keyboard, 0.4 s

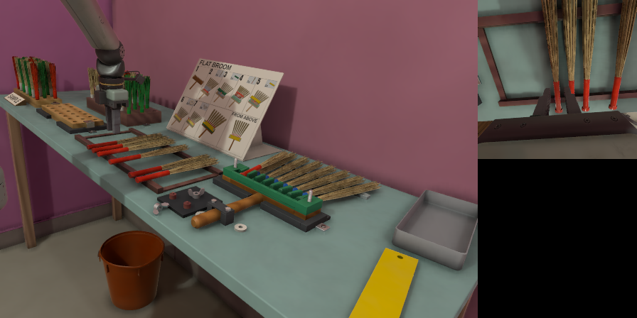R -354 302 1024, 0 100 0, 70 0 -71, 25. Camera 373, 3 34 94, 100 -8 0

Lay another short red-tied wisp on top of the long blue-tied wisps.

> a3 f2 w1
